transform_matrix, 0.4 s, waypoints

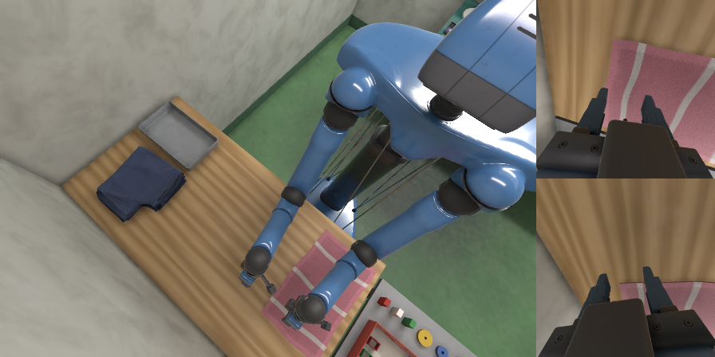R 640 -109 136, 21 8 -97, -98 0 -22, 51. L 641 83 137, 21 0 -98, -98 0 -21, 53. Base. Camera 656 -117 1178, -32 -18 -93, -64 77 8
right matrix: 0.013 -0.977 0.215 0.640 -0.997 0.004 0.080 -0.109 -0.079 -0.215 -0.973 0.136; gripper: 0.051
left matrix: 0.000 -0.978 0.208 0.641 -1.000 0.000 -0.003 0.083 0.003 -0.208 -0.978 0.137; gripper: 0.053
base: 0.000 0.000 0.000

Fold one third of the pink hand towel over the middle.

right matrix: 0.022 -0.977 0.214 0.640 -0.997 -0.004 0.083 -0.110 -0.080 -0.215 -0.973 0.136
left matrix: 0.007 -0.978 0.210 0.641 -1.000 -0.008 -0.005 0.082 0.006 -0.210 -0.978 0.137
base: 0.000 0.013 0.000
